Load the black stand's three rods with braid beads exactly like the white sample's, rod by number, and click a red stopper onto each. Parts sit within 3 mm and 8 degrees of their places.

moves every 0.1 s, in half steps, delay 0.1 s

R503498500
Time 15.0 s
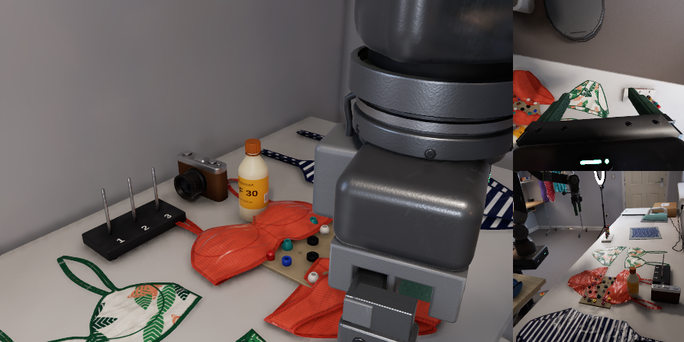C526 R520551297500600500456500410110e605457289

B502502497
B508508491
B517516482
B526523473
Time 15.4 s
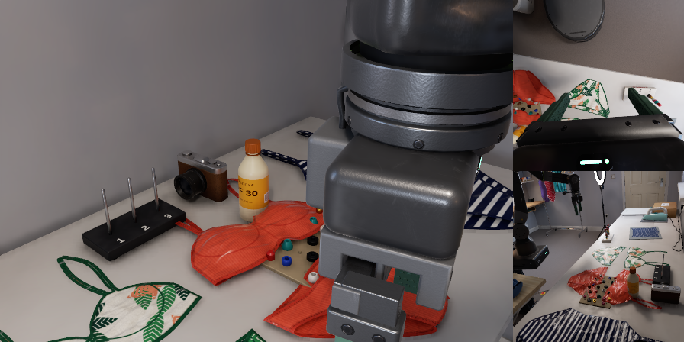C526 R518551299500600500454500411110e603457289

R494504500 B534529465
B540535458
B545539452
B549541449
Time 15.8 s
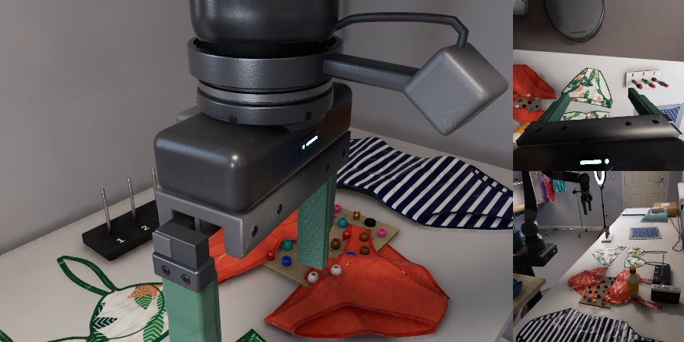C526 R500551308500600500445500417110e586457289

B551542448
B550543447
B548542449
B545539452
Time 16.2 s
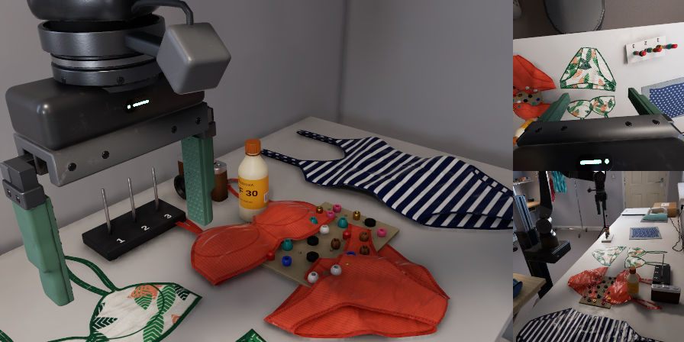C526 R477551324500600500432500426110e560457292

B541535457
B535530463
B527524471
B518516480
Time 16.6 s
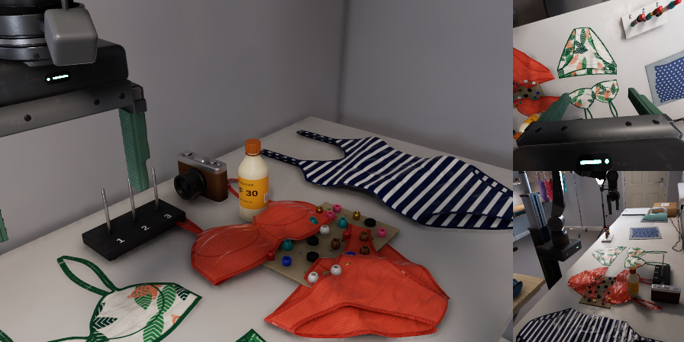C526 R462551340500600500424500435110e539457298

B510509490
hold
hold
hold
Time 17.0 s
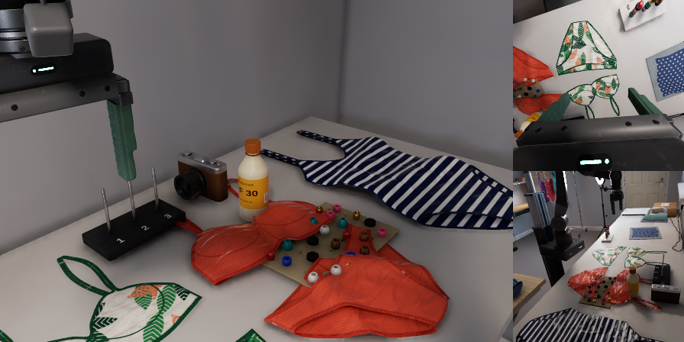C526 R459551343500600500422500437110e533457300

hold
hold
hold
hold
R517510520499498498460
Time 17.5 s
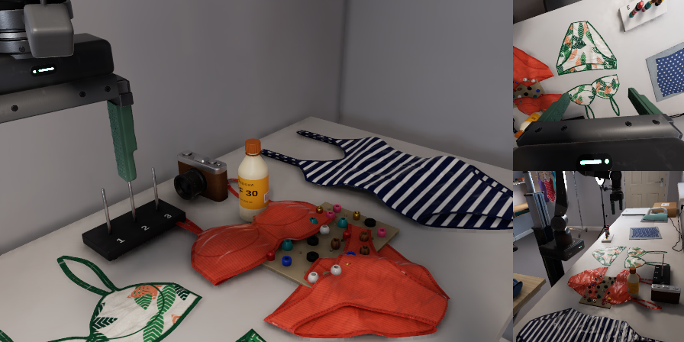C526 R459551343500600500422500437110e532457300

R534522542495494497460
R550532563493490495460
R559538576492486494500
R563542581492484491500
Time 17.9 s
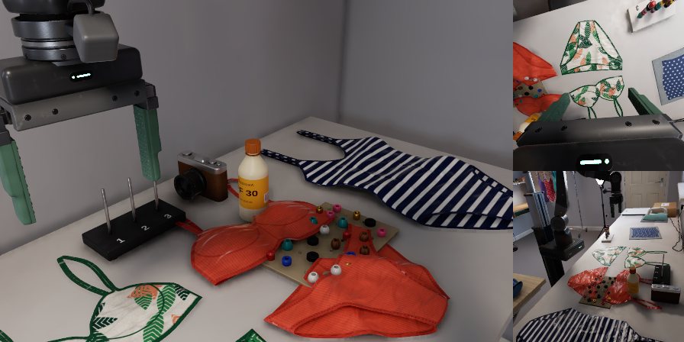C526 R465555351502600497425500434110e531457303

R563542581491484489460
R563542581492484488460
R563540581492484488477
R563540581491482487500
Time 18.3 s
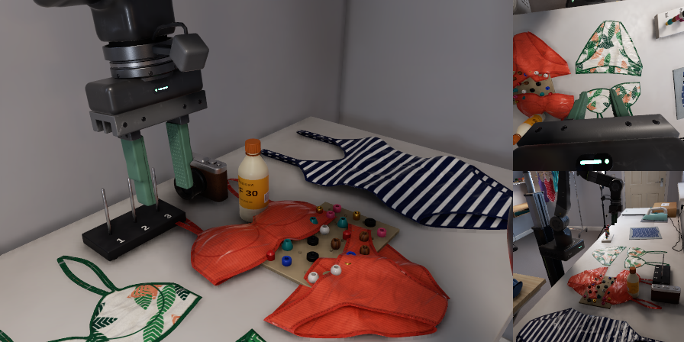C526 R478565368510599490433499426031e526461314

R563542581491482487500
R563542581491482487500
R563542581494482487500
R563542581494482487500
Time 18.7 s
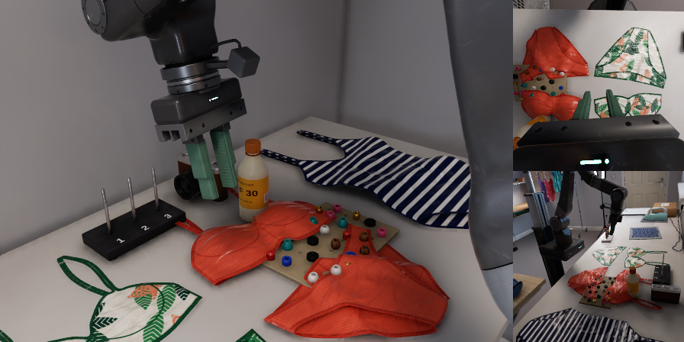C526 R491574386521597485444499417028e521467329

R563540581494482487500
R563540581494482484500
R563542581495482486500
R560542580495482486500
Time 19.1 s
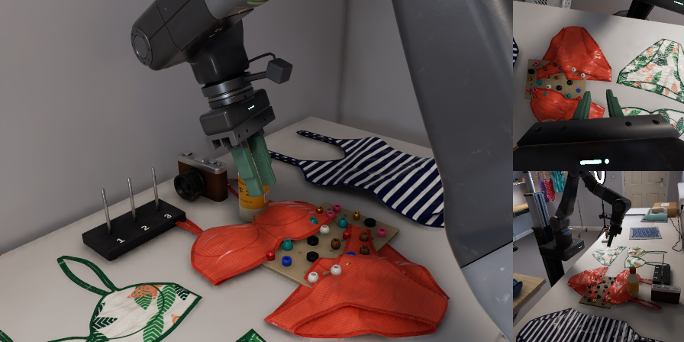C526 R505583404532593483455499411028e518477344

R560542580497484487500
R557544577498484489500
R554544570498486489500
R543542555499490490500
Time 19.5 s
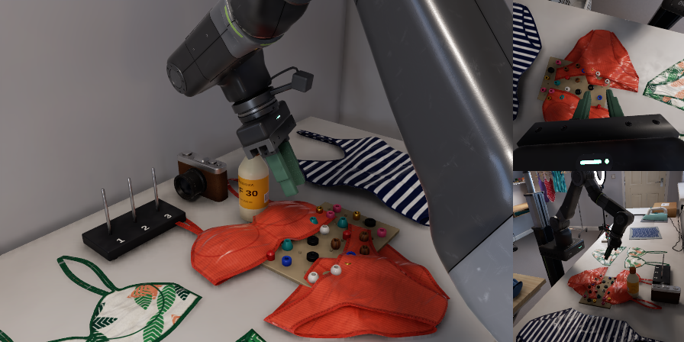C526 R518593421543589484466499406028e517488359

R530538540500494494500
R517528522
R508520509
R501510502
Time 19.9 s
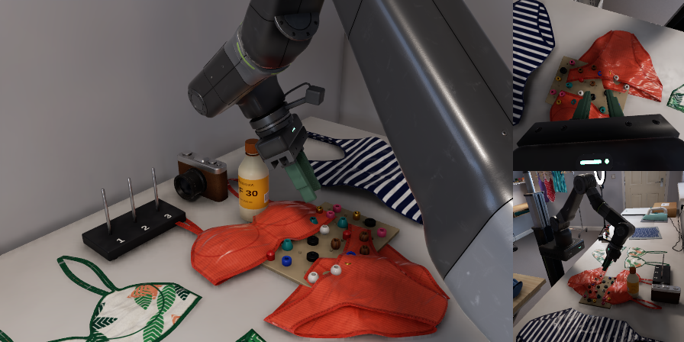C526 R525601431548587485471499404028e518497367

hold
hold
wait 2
R500498497
R500496494
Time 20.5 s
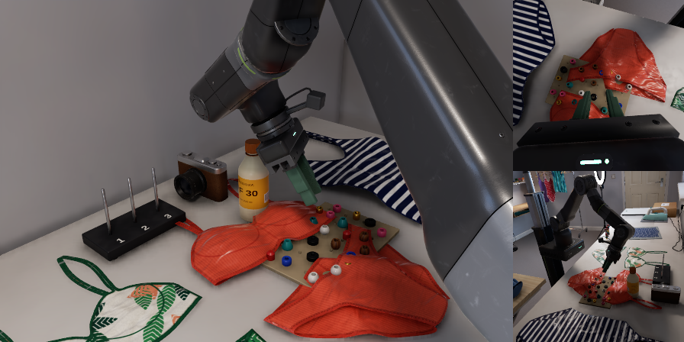C526 R525602431548587485471500404028e518497368

hold
hold
hold
R501516489
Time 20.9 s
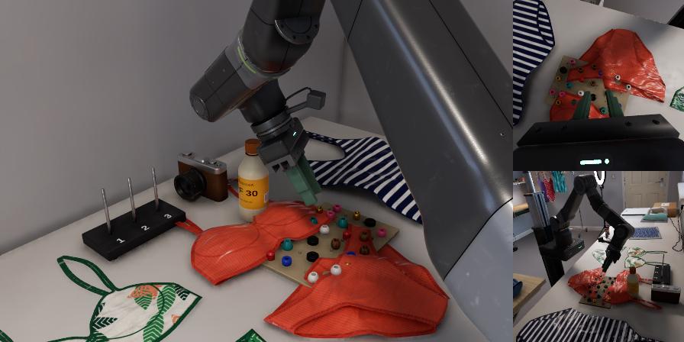C526 R525602431548587485471500404028e518497368

R501536480
R503550473
R505552472
R503546473
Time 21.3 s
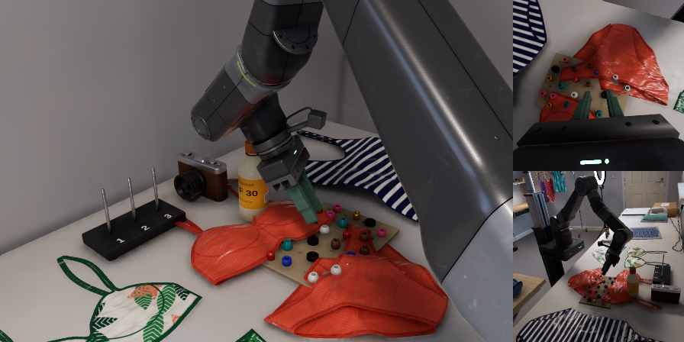C526 R525610427548587485471500404028e516499368

R503538479
R502526485
R501516489
hold
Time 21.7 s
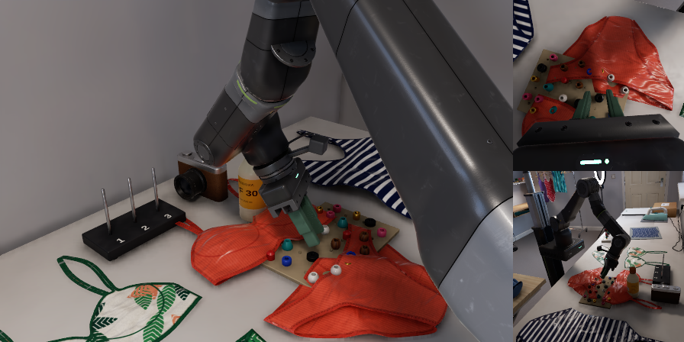C526 R526618423548587485471500404028e515501369

hold
hold
R503518500
R503534500
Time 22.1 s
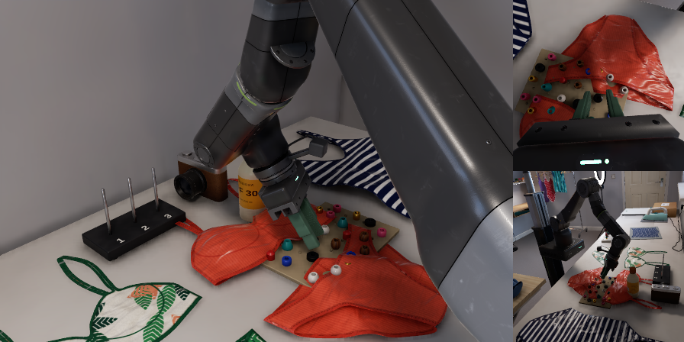C526 R526619423548587485471500404028e515501369

R503536500
R502526499
R500516497
R499510498
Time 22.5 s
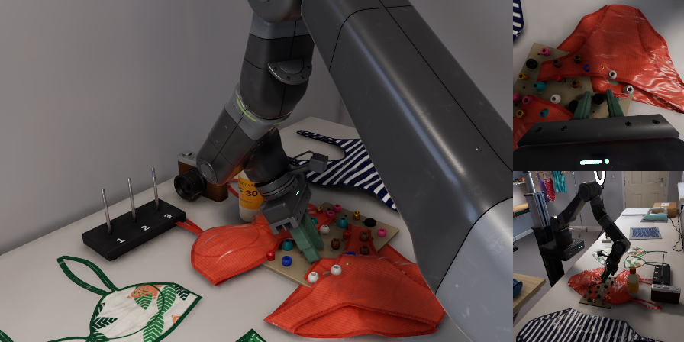C526 R526626423548587485471500404028e513506372

hold
hold
R502498499500500500472
hold
R500498497
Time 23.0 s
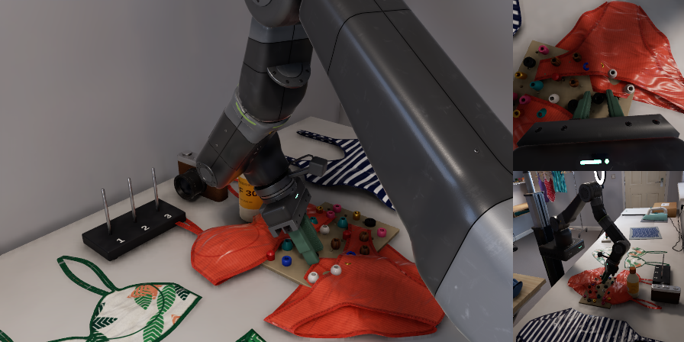C526 R526627423548587485471500404028e513507373

hold
hold
hold
R499474498502498499500
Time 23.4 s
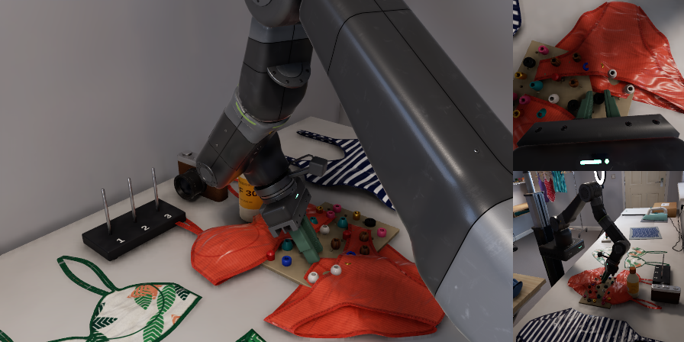C526 R526627423548587485471500404020e513507373

R492450499502494499500
R462440502500484500500
R432442507500474500500
R412452508500466500500
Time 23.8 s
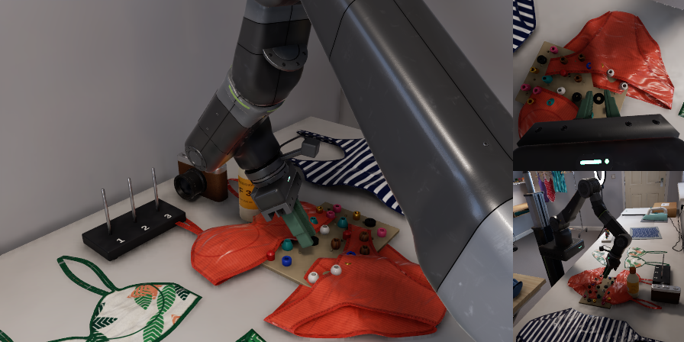C526 R520617424549587490479500402020e512502369

R406462508500464500500
R406470508500462500500
R409472508500462500500
R413472507500462500500
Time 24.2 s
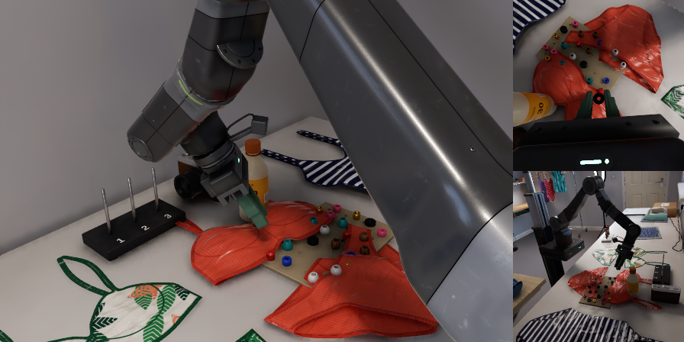C526 R500609426550586503506500400020e504500361

R414474509500462500500
R416474507501462502500
R416474507501462502500
R417474509500462500500
